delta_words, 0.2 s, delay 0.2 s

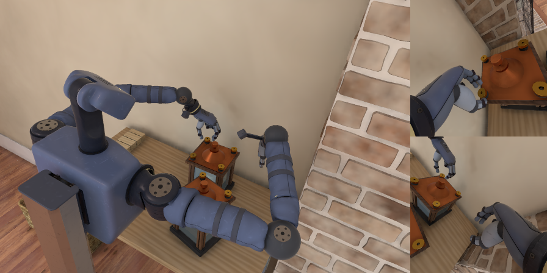R 262 791 921, 1 100 6, 18 -6 98, 37, tips 15 21 125, 23 72 125, 6 73 125, -10 40 66, -21 39 59. L 76 910 1188, 6 100 -1, -100 6 5, 36, tips 15 -21 124, 23 -73 125, 6 -72 126, -10 -40 66, -21 -39 60. Base. Camera 1994, 4 61 79, 100 -7 0

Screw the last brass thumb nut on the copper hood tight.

R right 0t500500500i500500500m500500500r500500500l500500500 L left 22 up 51 near 8 ccw 5 open 1t500500500i500500500m500500500r500500500l500500500
